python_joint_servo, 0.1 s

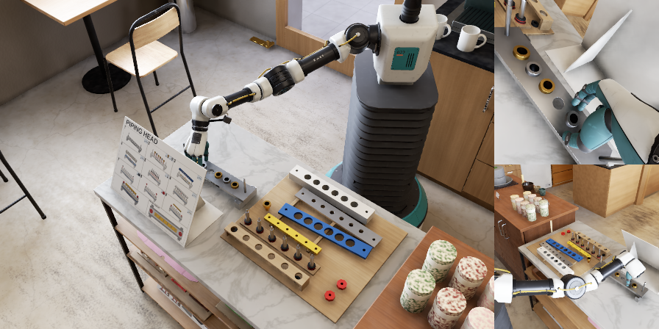R joints 53 60 37 58 -68 -36, 455 -744 863, 1 1 -100, 98 -19 1, 46, tips 15 15 124, 24 77 125, 7 75 125, -10 41 62, -21 40 57. Torso joints 264. Base. Camera 1661 -369 2160, -68 -12 -73, -11 99 -6
arm.servo_j([0.925, 1.039, 0.641, 1.007, -1.188, -0.621])
arm.gripper.move(0.046)
arm.move_thumb(0.015, 0.015, 0.124)
arm.move_index(0.024, 0.077, 0.125)
arm.move_middle(0.007, 0.075, 0.125)
arm.move_ring(-0.010, 0.041, 0.062)
arm.move_little(-0.021, 0.040, 0.057)
torso.move(0.264)
base.move(0.000, 0.000, 0.000)

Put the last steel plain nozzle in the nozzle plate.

arm.servo_j([0.748, 1.084, 0.912, 1.053, -1.209, -0.377])
arm.gripper.move(0.051)
arm.move_thumb(0.015, 0.013, 0.124)
arm.move_middle(0.007, 0.076, 0.125)
arm.move_ring(-0.010, 0.041, 0.064)
arm.move_little(-0.022, 0.040, 0.058)
